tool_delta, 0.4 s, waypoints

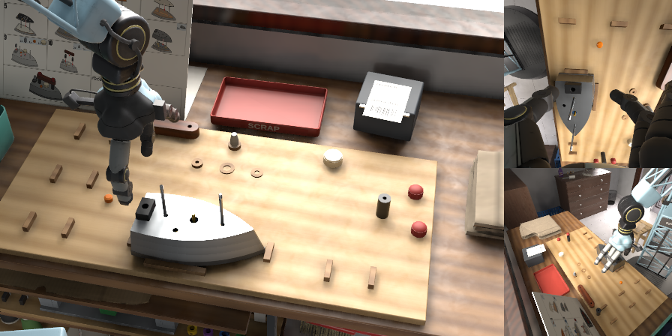R -212 938 947, 1 100 0, 22 0 98, 90, tips 0 -64 176, 30 125 157, 0 50 178, -30 124 157. Base. Camera 1088, -1 71 71, 100 2 0

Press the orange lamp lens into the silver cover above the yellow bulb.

R538514527498501500470t500514500i500500500m500481482r500500500 B500500500
